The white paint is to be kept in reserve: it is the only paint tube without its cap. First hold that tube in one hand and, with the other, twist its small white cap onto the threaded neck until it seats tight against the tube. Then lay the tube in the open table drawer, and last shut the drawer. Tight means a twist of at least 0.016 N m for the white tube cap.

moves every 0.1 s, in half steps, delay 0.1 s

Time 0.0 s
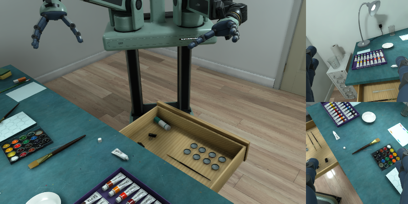C534 R410570455515573434404496473126t500425646i512574647m488574647e413534515 L538569434444509417425538554126t500575645i512426647m488426647e564564509

R500498500 L500498500
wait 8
R502500499t500501500i500499500m500499500 L500500500t500499500i500501500m500501500
R505504496501498502500t500512500i500488500m500488500 L497502499503500503500t500488500i500512500m500512500
R508512492502496506500 L495504498507500506500i500512500m500512500
R514524483504492509500t500511499i500489499m500489499 L487510495514498511500t500489500i500511500m500511500
R522536475506488515500t500507499i500490499m500490499 L481516491521498517500t500493499i500511499m500511499
R530550468508484518500t500506500i500489500m500489500 L474520490529496522500t500494500i500511500m500511500
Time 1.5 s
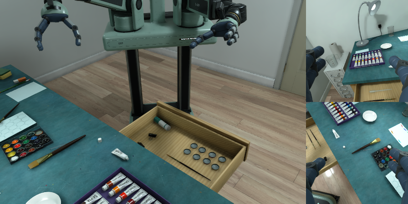C534 R412573453514575435405492469103t500439645i512559647m488559647e415536512 L536570433444511418423531556104t500561646i512441647m488441647e563564508

R535558461510480522500t500506500i500488500m500488500 L468524488533494527500t500494500i500511500m500511500
R537564460510478524500t500506500i500488499m500488499 L466526486536494528500t500494500i500512500m500512500
R538566457510478524500t500507500i500488495m500488495 L464528487536492528500t500493500i500512500m500512500
R538566457510476524500t500508500i500488489m500488489 L466528486536492528500t500492500i500512500m500512500
R539566459510476522500t500509500i500487486m500487486 L464526487537490530500t500491500i500512500m500512500
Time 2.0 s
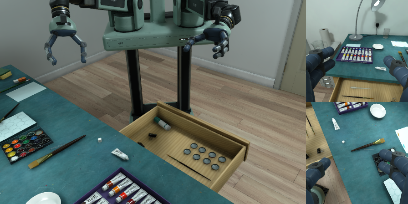C534 R419586445511581443413480455074t500449646i512539642m488539642e422543502 L529576431445521419417501556076t500552646i512458647m488458647e558564505

R537568460511476521500t500509496i500489489m500489489 L464526487537490530500t500491500i500512500m500512500
R535568461511476521500t500509493i500490494m500490494 L464526487537490530500t500491500i500510500m500510500
R534568459511476521500t500509489i500491498m500491498 L466528486536488528500t500491500i500505500m500505500
R535568461511474521500t500512487i500494499m500494499 L466528486538488527500t500489500i500504500m500504500
R533570462513474520500t500511490i500496499m500496499 L466528486538486527500t500488500
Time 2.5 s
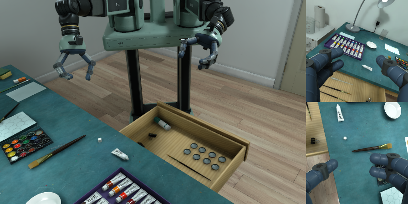C534 R426601437507587451426472438043t500464635i512524631m488524631e429552490 L522582428446530422417470546051t500538646i512470647m488470647e552565501

R532570462512474519500t500509495 L466526486538486527500t500497499i500505499m500505499
R532572462512474519500t500506498i500499500m500499500 L464526487536484528500t500488497i500511497m500511497
R532572464512474519500t500505500 L464526487535484526500t500495499i500503499m500503499
R531572465514474518500t500504500 L464526487535484526500t500488498i500506499m500506499
R529574466513474516500 L466526486535482526500t500502502i500494502m500494502
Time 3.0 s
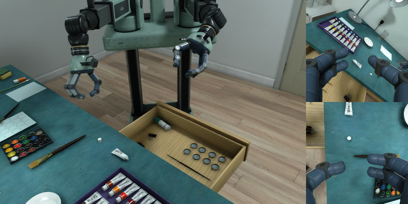C534 R433616429503592461444469423031t500475629i512523631m488523631e436562478 L514588425447540425421444526030t500525644i512478645m488478645e545565496

R525576467513474516500 L465528485535482526500t500504501
R524576470513474516500 L465528485535480526500
R520576472513474516500 L464528487535480526500
R517576475514474513500 L464526487536478523500i500499500m500499500
R513568479512476512500 L464526487536478523500
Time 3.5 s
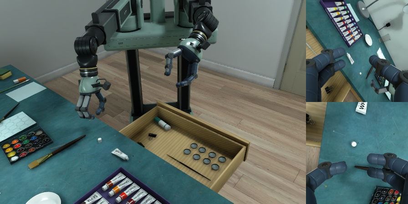C534 R437633423499596471463472411029t500476629i512523631m488523631e441573466 L507594422449549429432427499039t500529645i512472647m488472647e539565491

R509558485510480509500 L466526486535476524500
R505542491507484506500 L464526487535476524500
R502528495506490504500 L464528487534476522500
L464526487534476522500
L464528487534474522500
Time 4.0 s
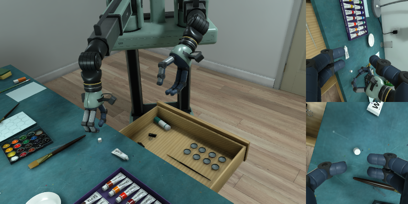C534 R438642421498597476473476407029t500476629i512523631m488523631e443580460 L499601420452558434447421469040t500529645i512472647m488472647e531566485

L466526486534472522500
L466526486533472521500
L466526486533472521500
L466526486530474520500
L469522489527476517500
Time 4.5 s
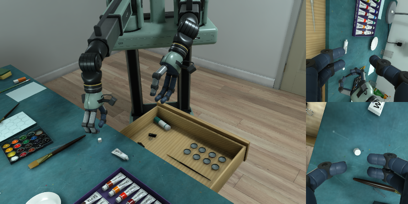C534 R438642421498597476474476406029t500476629i512523631m488523631e443580460 L492607417455566439468425443040t500529645i512472647m488472647e524567479

L476518491523478514500
L482512493517484510500
L488508497511490506500
hold
L497500499503498501500
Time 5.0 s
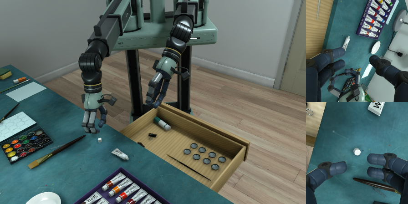C534 R438642421498597476474476406029t500476629i512523631m488523631e443580460 L488610416457569443480430431040t500529645i512472647m488472647e520567475

hold
L500498500
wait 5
R501496502 L503496501
hold
hold
L500498500
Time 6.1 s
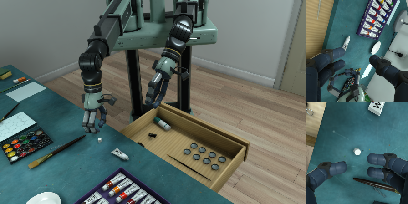C534 R438642421498597476474476406029t500476629i512523631m488523631e443580460 L489609416457570443480431431040t500529645i512472647m488472647e520567475

hold
hold
R504508498506500499500
R506518498514500498500
R507534495525500498500
R508544492532500497500
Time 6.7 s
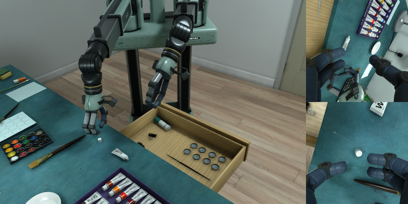C534 R439644421498598483473483405029t500476629i512523631m488523631e443581456 L488609415457570443480431431040t500529645i512472647m488472647e520567475

R506546493532500497500
R505540496529500496500
R502530499521500498500
R502520499514500498500
hold
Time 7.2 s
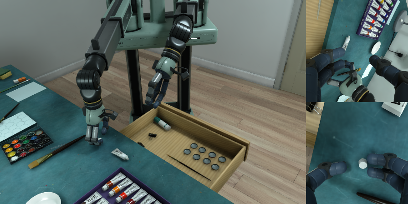C534 R440652420500600501473501404029t500476629i512523631m488523631e442588444 L488610415457570443480431431040t500529645i512472647m488472647e520567475

hold
hold
R500498500
hold
hold
R500500500
R500502500
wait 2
R502498504
R502496506
R502494510
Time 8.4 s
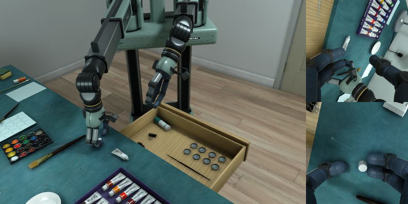C534 R440653420500600502473502404029t500476629i512522630m488522630e442588444 L488610415457570443480431431040t500529645i512472647m488472647e520567475

R503496512
R506496519
R508498529
R510498539
R514498546
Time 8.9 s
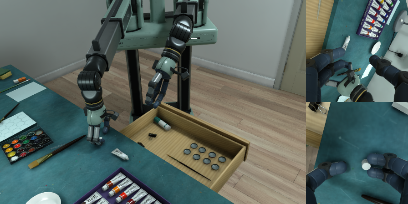C534 R441653424500600502473502404029t500476629i512523631m488523631e443588448 L488610415457570443480431431040t500529645i512472647m488472647e520567475

R515498550
R515498550
R514498546
R512498543
R510498533
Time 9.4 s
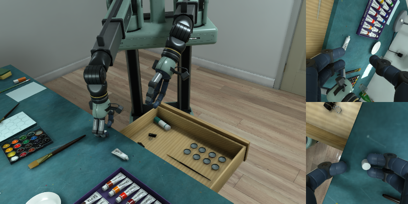C534 R444653434500600502473502404029t500476629i512523631m488523631e446588458 L488609415457570443480431431040t500529645i512472647m488472647e520567475

R506498524
hold
hold
hold
hold
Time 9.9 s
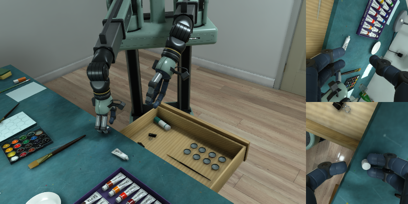C534 R445653437500600502473502404029t500476629i512523631m488523631e446588461 L488609415457570443480431431040t500529645i512472647m488472647e520567475

R499496498
R499492494
R500472491
R503452486499500498500
R514436466494508492500
R523434442487518484500
R529446426482528479500
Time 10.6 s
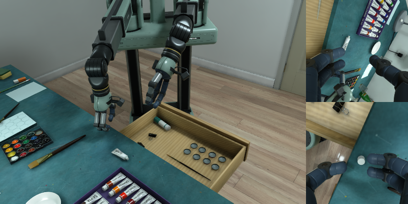C534 R446645434503600501471502404029t500476629i512523631m488523631e446580457 L488609415457570443480431431040t500529645i512472647m488472647e520567475

R533464420478532475500
R533478420479534472500
R531488421478534470500
R529492422480532469500
R530496424482532469500
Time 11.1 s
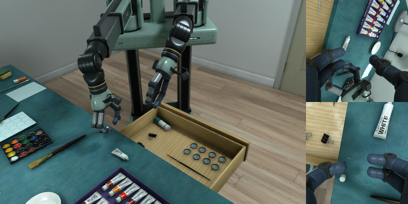C534 R453639417519597484450496413029t500476629i512523631m488523631e443578451 L488609415457570443480431431040t500529645i512472647m488472647e520567475

R530498424485530470500
R529500426486526473500
R526500439490520478500
R520500454493512483500
R512500473
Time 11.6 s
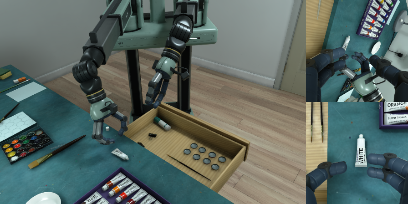C534 R459639402533590471434499425029t500476629i512523631m488523631e441582444 L488610415457570443480431431040t500529645i512472647m488472647e520567475

hold
hold
hold
hold
R502508499502502504500
R505522496504502505500
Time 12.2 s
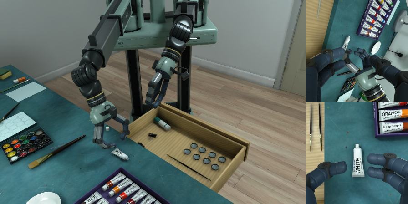C534 R460639399535588469433500426029t500476629i512523631m488523631e441583443 L488610415457570443480431431040t500529645i512472647m488472647e520567475

R506538493506500508500
R507550491509500511500
R506552493509500511500
R507546495508500509500
R504534498508500508500
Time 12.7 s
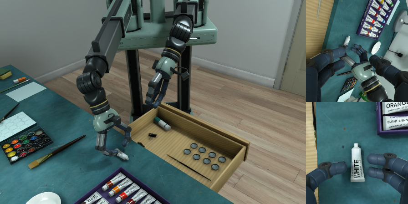C534 R461648398529592474433500426029t500476629i512523631m488523631e445589439 L488610415457570443480431431040t500529645i512472647m488472647e520567475

R502520499
R500510500
hold
hold
Rt500504500i500495500m500495500
R501498502
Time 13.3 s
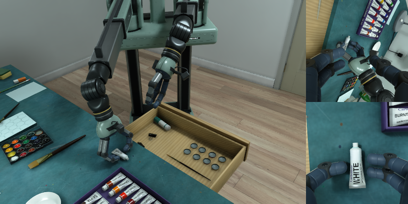C534 R461652398527593476433500426029t500476629i512523631m488522630e446591437 L488609415457570443480431431040t500529645i512472647m488472647e520567475

Ri500495500
Rt500503500i500495500m500496501
R500496500t500503500i500495500m500496501
Rt500503500i500495500m500495500
R499498507501500502500t500499500i500495500m500499500
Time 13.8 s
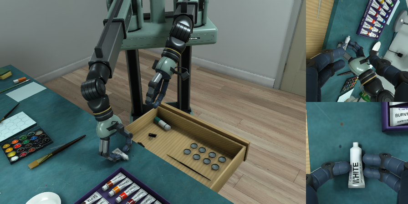C534 R461652398527593476433500426017t500482630i512515631m488516631e446591437 L488610415457570443480431431040t500529645i512472647m488472647e520567475

R500498515i500495500m500501500
R499498527502500504500t500500499i500500499m500499499
R498498536504500505500i500501499
R497500543505500507500t500502499
R498500545508500508500
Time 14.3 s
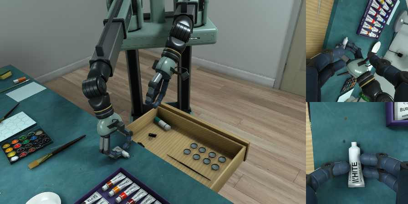C534 R461652402525594477433500426016t500481629i512513630m488515630e447590441 L488610415457570443480431431040t500529645i512472647m488472647e520567475

R497500538508500509500i500499500m500499500
R497500529509500511500
R498500516508500508500t500501500
R501498508
hold
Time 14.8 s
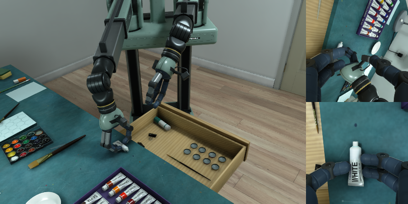C534 R460652409519597482433500426016t500481629i512513631m488515630e450589444 L488609415457570443480431431040t500529645i512472647m488472647e520567475

hold
hold
R500500500502500504500
R500502500505500507500i500499500
R500502500513500514500t500499500i500501500m500501500
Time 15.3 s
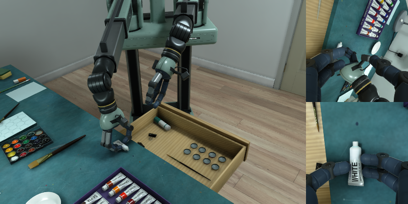C534 R460652409517597484433500426016t500481629i512513631m488515630e450589443 L488609415457570443480431431040t500529645i512472647m488472647e520567475

R502504499517500519500t500496500i500504500m500504500
R502506499520500522500t500495500i500505500m500505500
R502504499517500519500
R500502500513500514500t500499500
Rm500503501
